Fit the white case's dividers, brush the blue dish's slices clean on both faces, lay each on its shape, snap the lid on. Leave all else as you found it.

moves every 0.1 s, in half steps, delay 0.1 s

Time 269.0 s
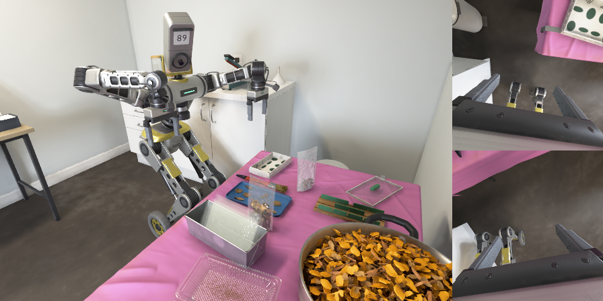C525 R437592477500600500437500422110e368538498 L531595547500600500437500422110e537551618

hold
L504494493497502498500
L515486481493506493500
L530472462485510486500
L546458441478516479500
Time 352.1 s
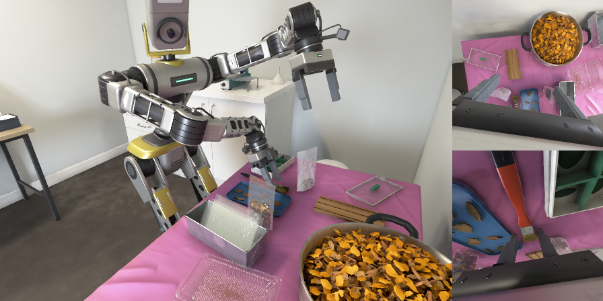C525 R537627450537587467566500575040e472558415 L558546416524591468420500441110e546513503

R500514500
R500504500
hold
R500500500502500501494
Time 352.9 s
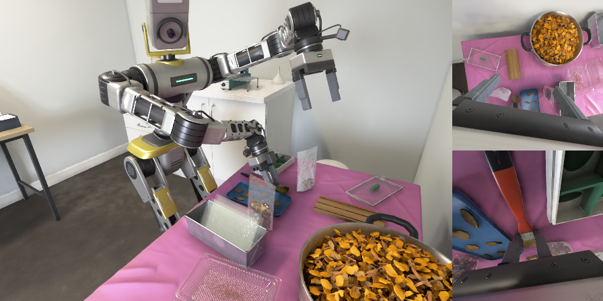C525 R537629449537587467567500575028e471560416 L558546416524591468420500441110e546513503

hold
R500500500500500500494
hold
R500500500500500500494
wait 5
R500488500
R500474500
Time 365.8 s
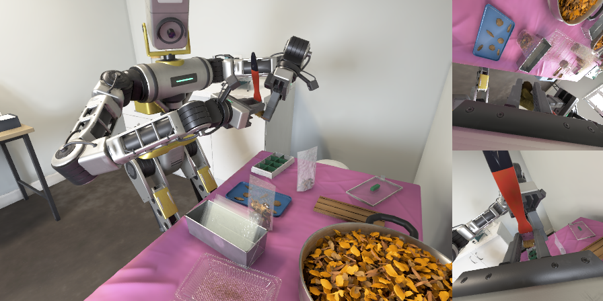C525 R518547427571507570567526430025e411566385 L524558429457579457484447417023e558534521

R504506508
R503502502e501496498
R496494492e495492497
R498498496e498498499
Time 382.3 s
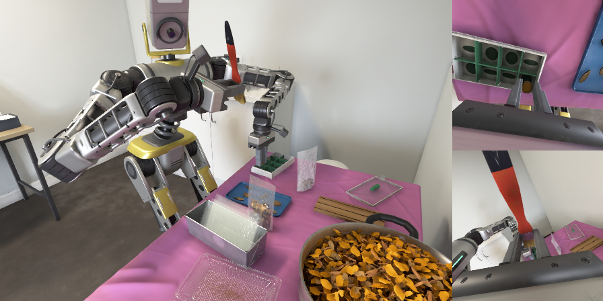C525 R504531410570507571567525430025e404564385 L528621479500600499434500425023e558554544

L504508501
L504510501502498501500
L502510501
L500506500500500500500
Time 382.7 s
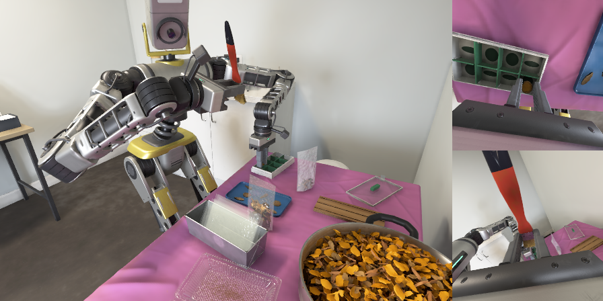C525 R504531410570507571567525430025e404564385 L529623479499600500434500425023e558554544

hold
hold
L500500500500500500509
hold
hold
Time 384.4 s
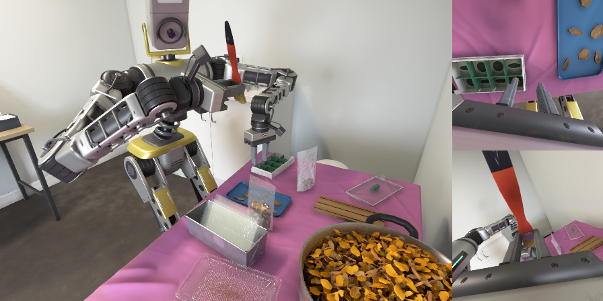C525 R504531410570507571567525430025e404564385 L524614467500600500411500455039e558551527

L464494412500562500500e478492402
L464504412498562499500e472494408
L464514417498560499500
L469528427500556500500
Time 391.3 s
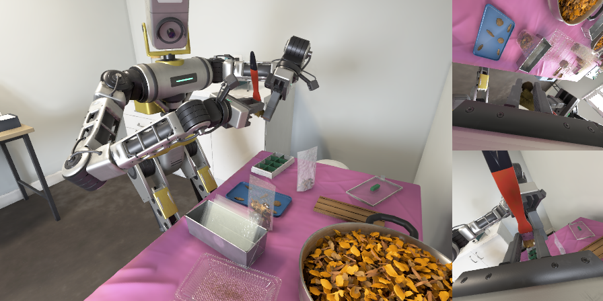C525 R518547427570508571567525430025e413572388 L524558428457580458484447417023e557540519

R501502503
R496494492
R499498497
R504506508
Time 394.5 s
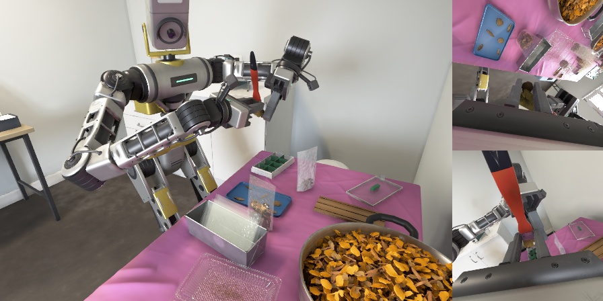C525 R518547427570508571567525430025e413572388 L524558428457580458484447417023e557540519

R502502504
R496494492
R498498496
R504506508
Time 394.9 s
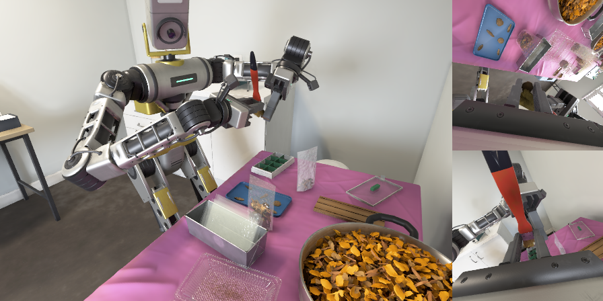C525 R518547427570508571567525430025e413572388 L524558428457580458484447417023e557540519

R502502504
R496494492
R498498496
R504506508
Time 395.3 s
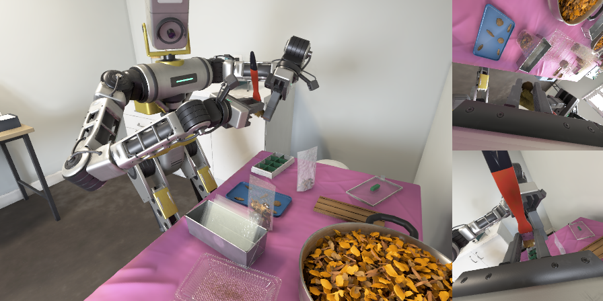C525 R518547427570508571567525430025e413572388 L524558428457580458484447417023e557540519

R502502504
R496494492
R498498496
R504506508
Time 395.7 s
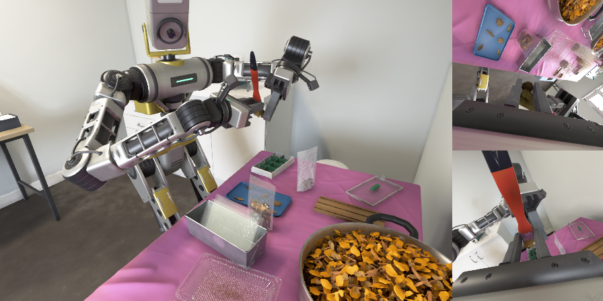C525 R518547427570508571567525430025e413572388 L524558428457580458484447417023e557540519

R502502504
R496494492
R498498496
R506506506
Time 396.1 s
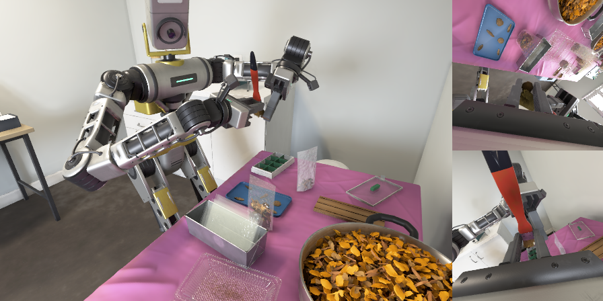C525 R518547427570508571567525430025e413573388 L524558428457580458484447417023e557540519

R502502504
R494494494e493492496
R497498498e495494497
R506506506e502500501
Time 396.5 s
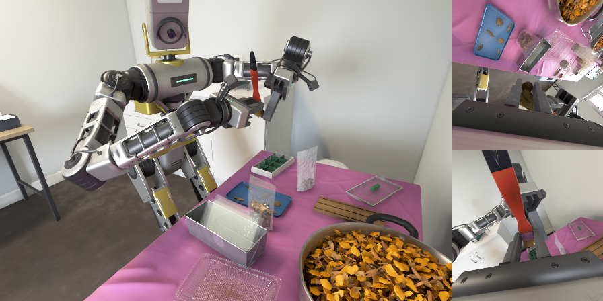C525 R518547428570508571567525430025e413572388 L524558428457580458484447417023e557540519

R503502502
R496494492
R498498496
R504506508
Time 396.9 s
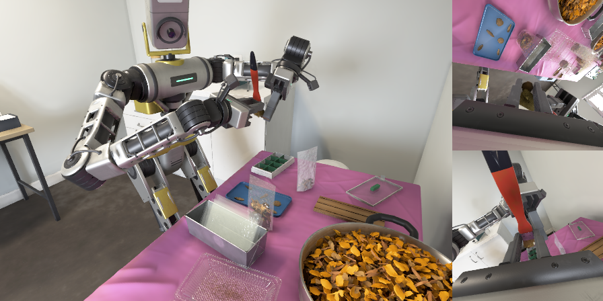C525 R518547427570508571567525430025e413572388 L524558428457580458484447417023e557540519

R502502504
R496494492
R498498496
R504506508
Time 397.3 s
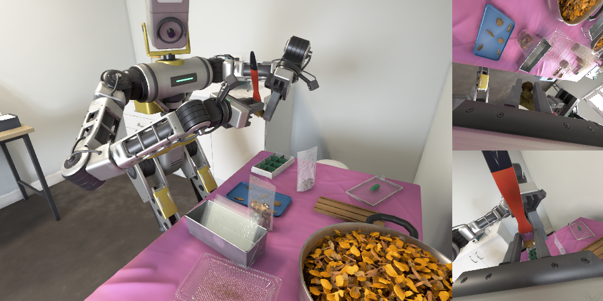C525 R518547427570508571567525430025e413572388 L524558428457580458484447417023e557540519

R504504508
R499498497
R496496495
hold
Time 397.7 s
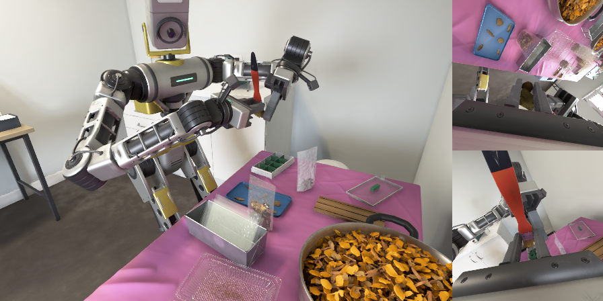C525 R518547428570508571567525430025e413572388 L524558428457580458484447417023e557540519

hold
hold
R503504502
R504506505
R498498499
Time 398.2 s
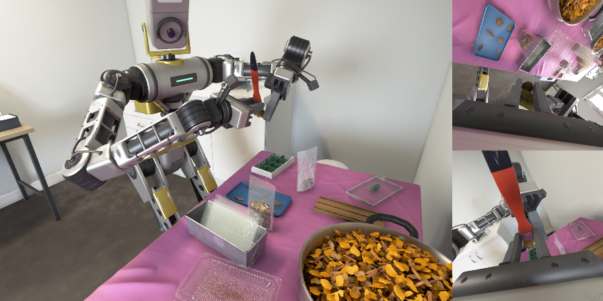C525 R518547428570508571567525430025e414572388 L524558428457580458484447417023e557540519

R494490491
R498498496
R506508506
R502502504
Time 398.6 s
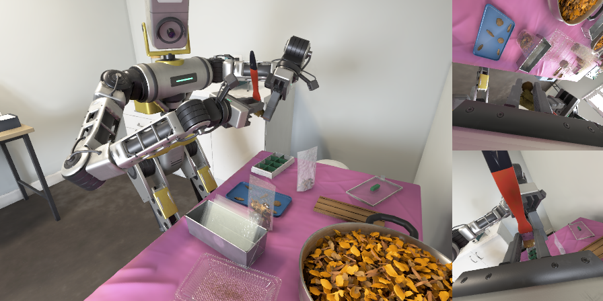C525 R518547428570508571567525430025e414572388 L524558428457580458484447417023e557540519

R494492494
R497498498
R506506506
R503502502
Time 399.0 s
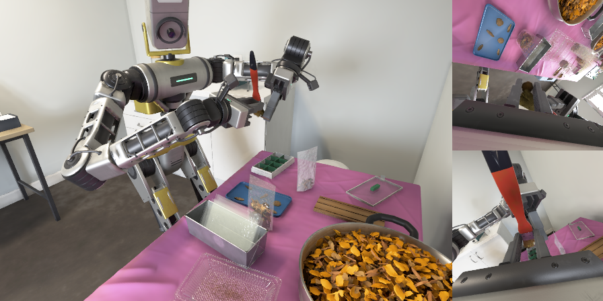C525 R518547428570508571567525430025e414573388 L524558428457580458484447417023e557540519

R496492492
R501486498
R508482510
R494470498
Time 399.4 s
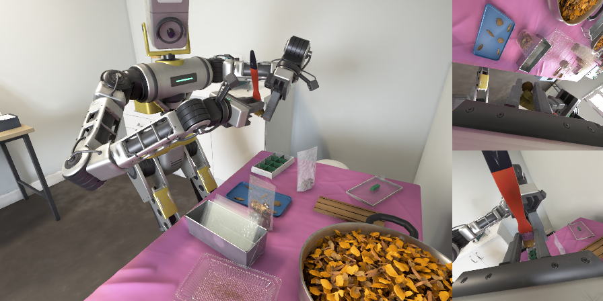C525 R518545428570508571567525430025e415571388 L524558428457580458484447417023e557540519

R474462481
R478472483e482482491
hold
hold
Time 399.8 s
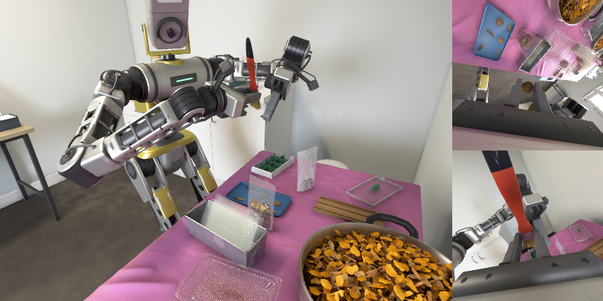C525 R515539426570508570567525430025e412568386 L524558428457580458484447417023e557540519

hold
hold
hold
hold
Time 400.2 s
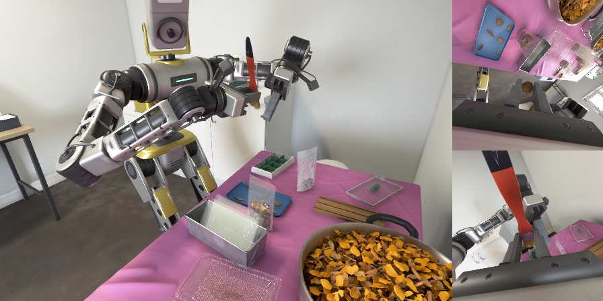C525 R515539426570508571567525430025e412568386 L524558428457580458484447417023e557540519

hold
hold
hold
R513516516
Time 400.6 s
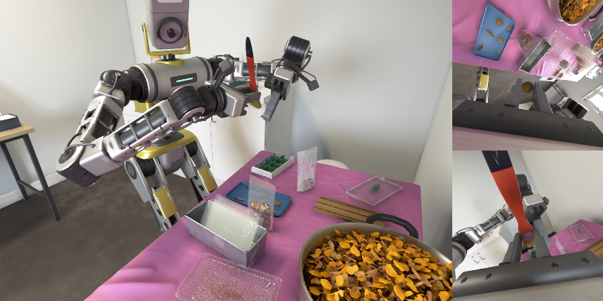C525 R515539426570508571567525430025e412568386 L524558428457580458484447417023e557540519

R526530529
R520528518501500498500
R506522499
R498520492
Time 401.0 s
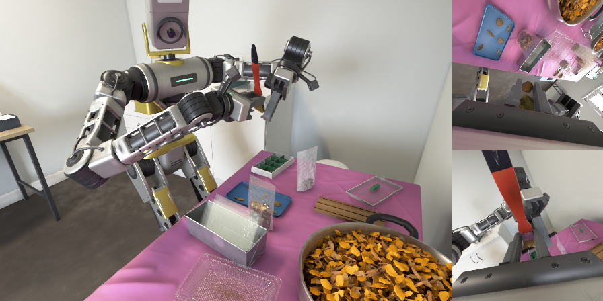C525 R519544429570507571567525430025e415572388 L524558429457580458484447417023e557540519

R498520496
R494508494
R490494489
R498498496
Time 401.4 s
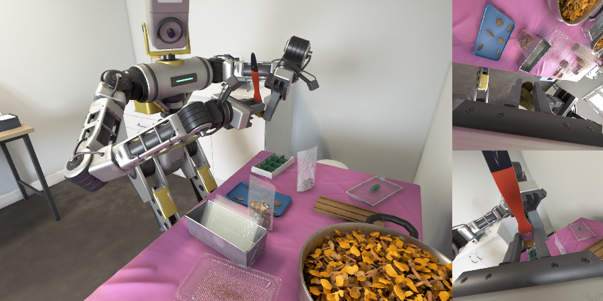C525 R518547428570507571567525430025e413573388 L524558428457580458484447417023e557540519

R506506506
R503502502
R494494494
R498498499
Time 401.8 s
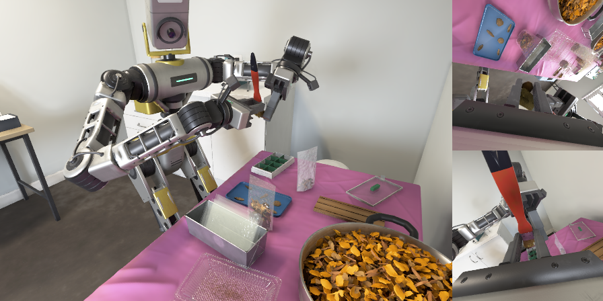C525 R518547428570507571567525430025e413573388 L524558428457580458484447417023e557540519

R504506508
R502502501
R496494492
R499498497
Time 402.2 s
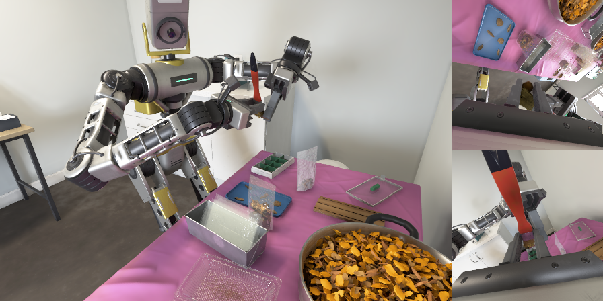C525 R518547428570507571567525430025e413573388 L524558428457580458484447417023e557540519

R504506508
R501502503
R496494492e493488493
R499498497e496492495
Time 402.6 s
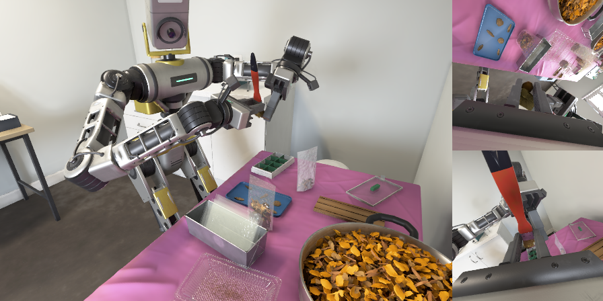C525 R518547428570507571567525430025e413572388 L524558428457580458484447417023e557540519

R506506506
R501502503
R494494494
R498498499
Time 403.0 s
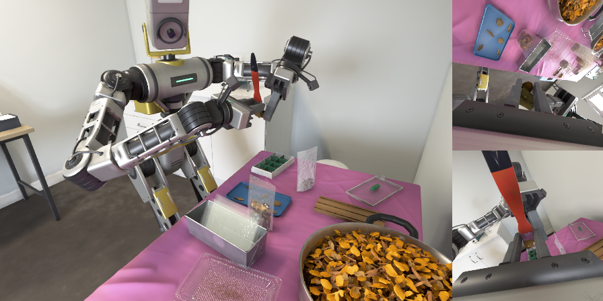C525 R518547428570507571567525430025e413572388 L524558428457579458484447417023e557540519

R506506506
R502502501
R496490492
R500486500
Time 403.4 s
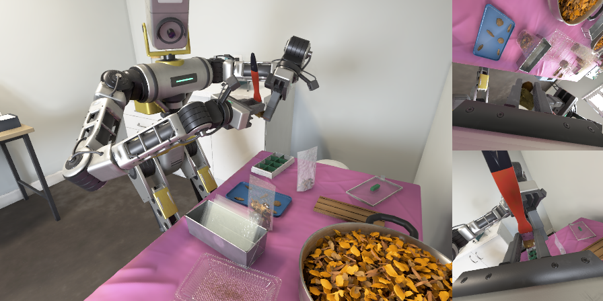C525 R518547428570507571567525430025e413572388 L524558428457580458484447417023e557540519

R508484510
R494470498
R477460480
R479472481
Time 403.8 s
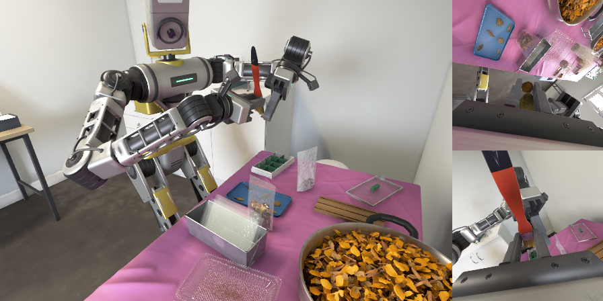C525 R517541427571507570567525430025e413569386 L524558429457579458484447417023e557540519

hold
hold
hold
hold
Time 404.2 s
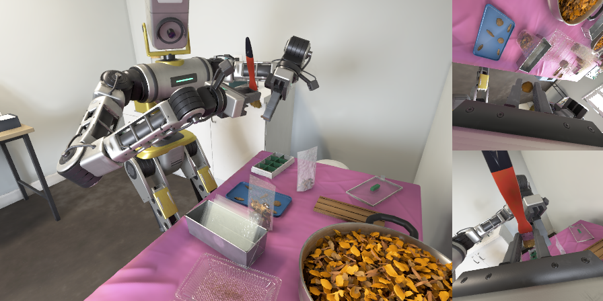C525 R515539425570507571567525430025e412569386 L524558428457580458484447417023e557540519

hold
hold
hold
hold
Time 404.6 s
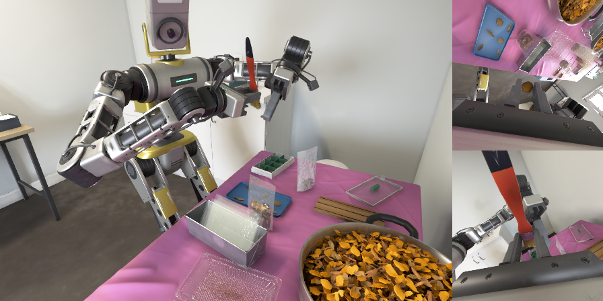C525 R515539425570507571567525430025e412569386 L524558428457580458484447417023e557540519

hold
R495504497508504491500 L500500500488508507500
R492508495518506483500 L500500500477516516500
R490510493520506480500 L500502500474518519500
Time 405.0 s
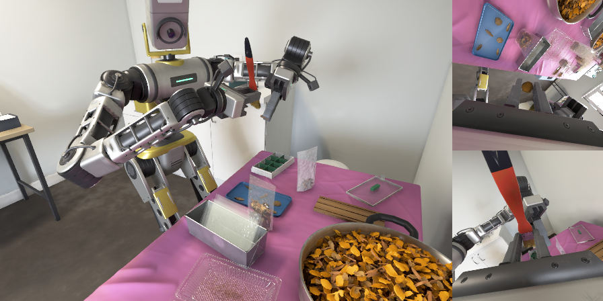C525 R514540425572501569567525430025e410574388 L524558428452575455483442421023e558544521

R488510492519508479500 L498500499474518519500
R487510494520508480500 L497498498472518517500
R488510492520508480500e483554541 L498498499470516516500
R488510492521508478500e489554546 L501500498468516515500
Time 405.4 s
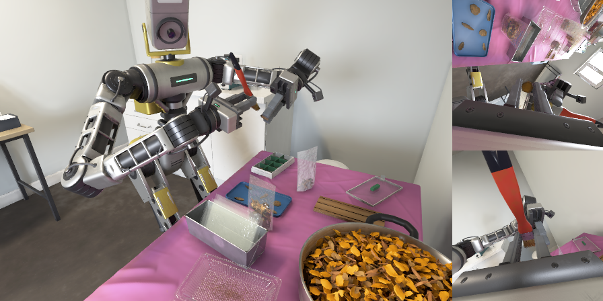C525 R512542424574479564567526430025e406586397 L523558428436557449482424438023e557554524

R492514490519506479500 L501500498470514514500
R514538483510504488500 L498498499482508510500
R534558481
R535540494
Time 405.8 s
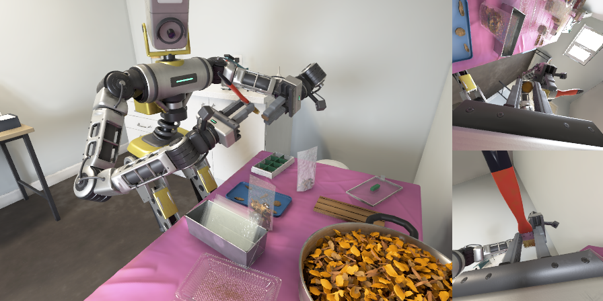C525 R513548420573464558567525430025e408595406 L524558428428542445485413453023e556560525

R523510508 L500502500500500500500
R517498514
R513498513 L500500500
R507494504
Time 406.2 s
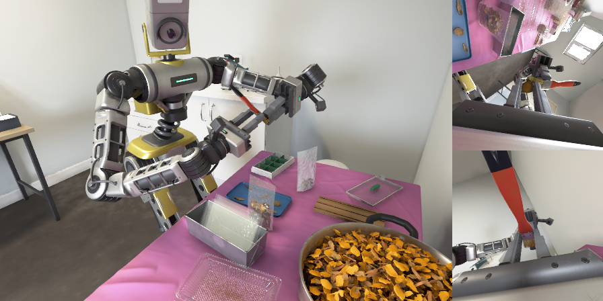C525 R518551422573464558567525430025e412596407 L524558428428542445485413453023e556560525

R499486494
R499496497
R502508504
R502504501
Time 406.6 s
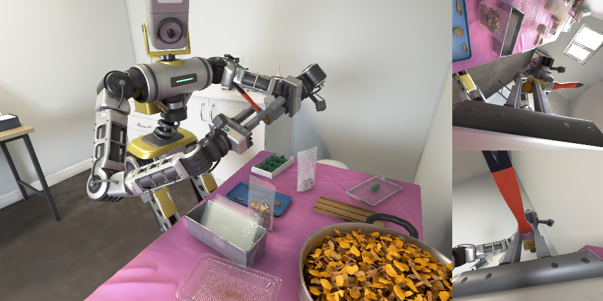C525 R519551422573464558567525430025e413596406 L524558428428542445485413453023e556560525

R499490494
R498496499e496494495
R501510506e496500502
R501504503e499502502
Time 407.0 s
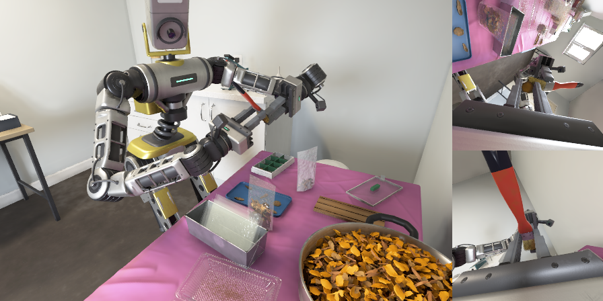C525 R519551422573464558567525430025e412595406 L524558428428542445485413453023e556560525

R499490494e501496496
R499496497e499498497
R501510506e499504504
R501504503
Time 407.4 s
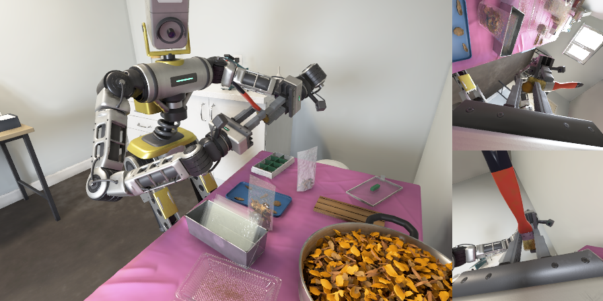C525 R518551422573464558567525430025e412595406 L524558428428542445485413453023e556560525

R499490494
R499496497
R501510506
R501504503
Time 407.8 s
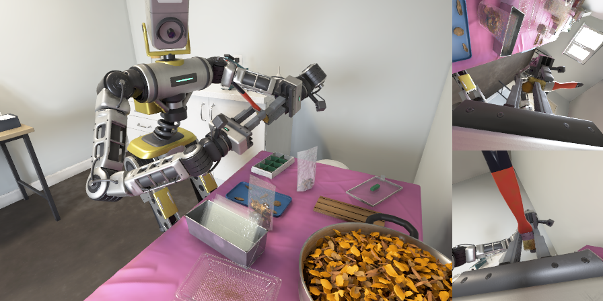C525 R518551422573464558567525430025e412595406 L524558428428542445485413453023e556560525

R499490494
R499496497
R501508506
R501502503
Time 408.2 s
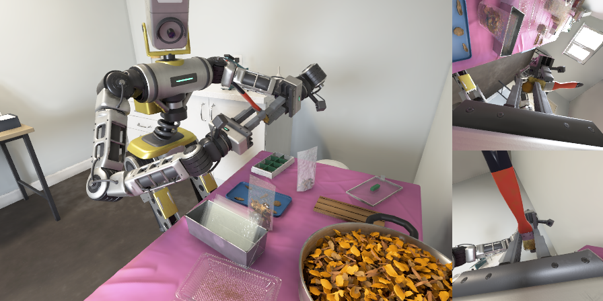C525 R518551422573464558567525430025e412596406 L524558428428542445485413453023e556560525

R499490494
R499498497
R501510506
R501502503
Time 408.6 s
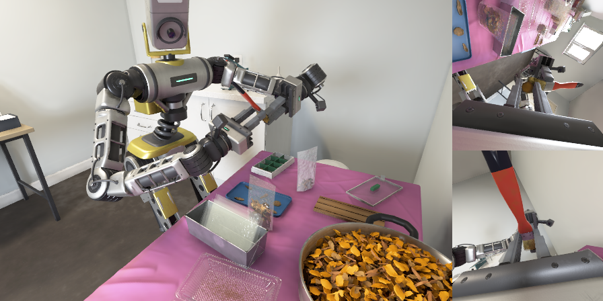C525 R518551422573464558567525430025e412596406 L524558428428542445485413453023e556560525

R499490494
R499498497
R501510506
R501502503
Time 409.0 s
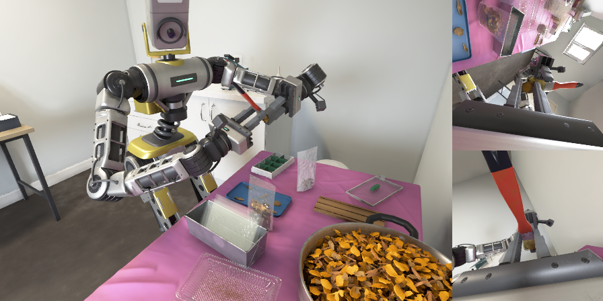C525 R518551422573464558567525430025e412596406 L524558428428542445485413453023e556560525

R499490494
R501496498
R503510507
R501504503e497498498
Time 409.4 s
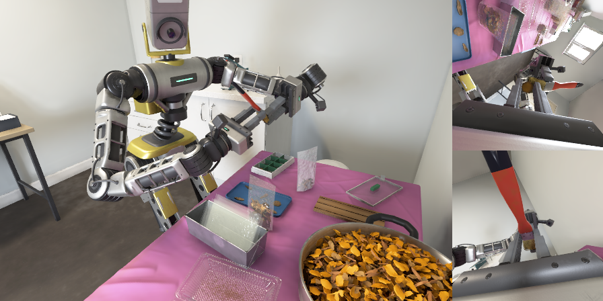C525 R519550422573464558567525430025e413596407 L524558428428542445485413453023e556560525

R497490493
R499496497
R503510507
R501504503
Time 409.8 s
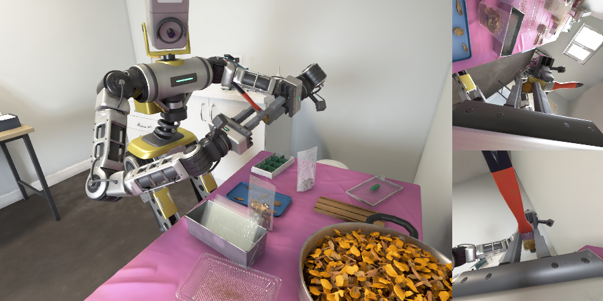C525 R519551422573464558567525430025e412595406 L524558428428542445485413453023e556560525

R499490494
R499496497
R501510506
R501504503
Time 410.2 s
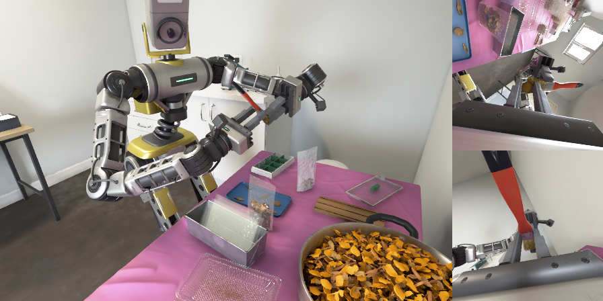C525 R519551422573464558567525430025e412595406 L524558428428542445485413453023e556560525

R497490493
R490496489
R483504493
R467480502
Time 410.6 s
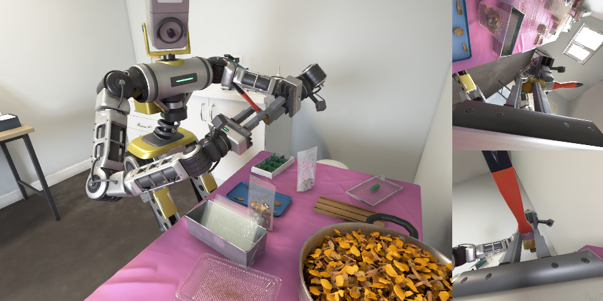C525 R517551421573464558567525430025e411595406 L524558428428542445485413453023e556560525

R455452511
R466460509
R488486504
Re498498496
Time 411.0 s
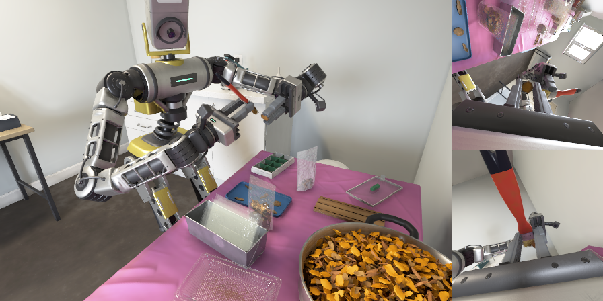C525 R510544422574464558567525430025e405593404 L523558428428542445485413453023e556560525

hold
hold
hold
hold
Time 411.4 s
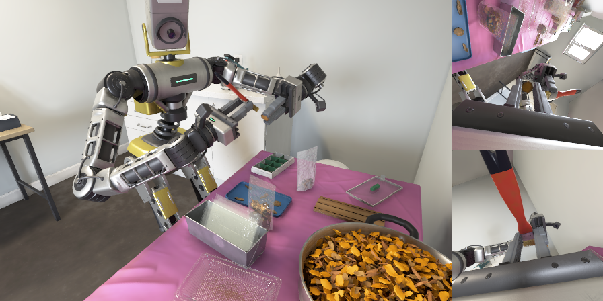C525 R510544422573464558567525430025e405593403 L524558428428542445485413453023e556560525

hold
hold
hold
hold
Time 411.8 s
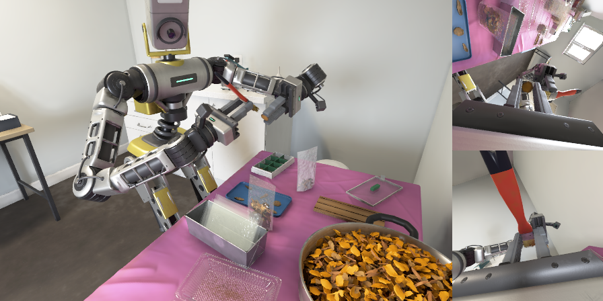C525 R510544422573464558567525430025e405593403 L524558428428542445485413453023e556560525

R519532489
R539558480
R537542491
R522510507
